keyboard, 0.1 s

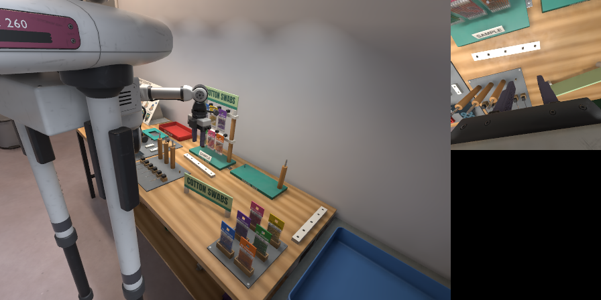R -84 436 931, 1 100 -1, 70 -1 -71, 46. Base. Camera 1404, 4 45 89, 100 -10 0

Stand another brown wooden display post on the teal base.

> a22 r1 w8
